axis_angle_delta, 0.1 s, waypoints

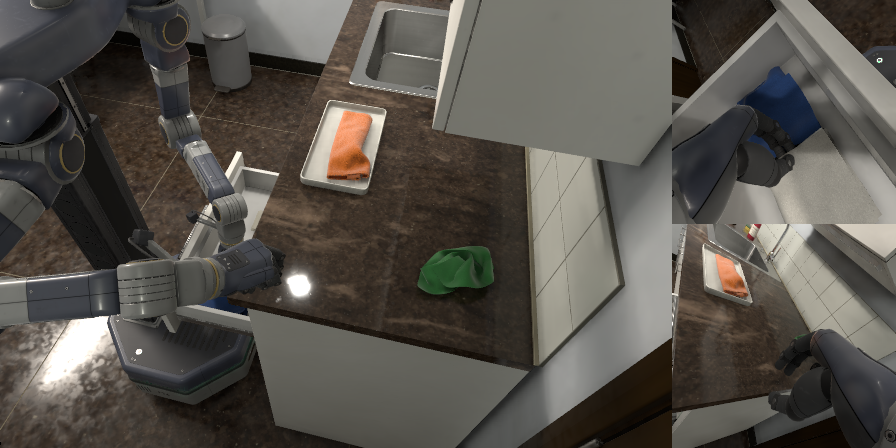R 460 -273 1078, 15 22 -96, 55 79 26, 29, tips 14 25 125, 24 69 126, 6 69 125, -10 40 66, -21 39 60. L 260 -31 659, -1 38 -93, -1 93 38, 0, tips 16 -43 122, 23 -57 125, 6 -56 124, -10 -43 56, -22 -42 51. Base. Camera 658 -655 1761, -11 61 -79, 97 23 3

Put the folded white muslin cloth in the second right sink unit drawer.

right position: 0.0 0.1 0.0; rotation: -0.46 0.74 0.49 0.5; gripper: 2.9; thumb: 0.0 0.0 0.0; index: 0.0 -0.2 0.0; middle: 0.0 -0.1 0.0; ring: 0.0 0.0 -0.1; little: 0.0 0.0 0.0
left position: 0.2 0.0 -0.2; rotation: -0.96 0.27 -0.10 0.5; gripper: 0.0; thumb: 0.1 -1.3 -0.5; index: -0.1 0.8 -0.3; middle: 0.0 0.7 -0.3; ring: 0.0 0.0 0.0; little: 0.0 0.0 0.0
base: 0.0 0.0 0.0
